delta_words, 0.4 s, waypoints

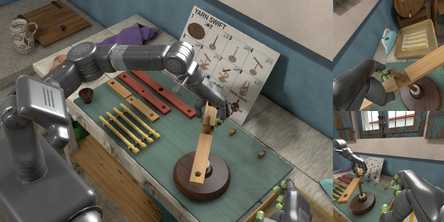R 229 795 475, -38 71 59, 59 -31 75, 33, tips 15 13 110, 15 80 110, 7 43 74, -10 40 66, -21 39 60. L 132 867 791, -2 100 -7, -98 0 22, 30, tips 15 -22 124, 23 -67 125, 7 -67 125, -10 -43 56, -22 -42 50. Base. Camera 1119, 0 72 69, 100 0 0

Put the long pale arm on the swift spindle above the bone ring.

R right 0 open 1t499499500i501500500m500501499r500500499l500500500 L down 81 tipaway 0 close 14t503472491i498514496m499513495r500500500l501501501 B500500500
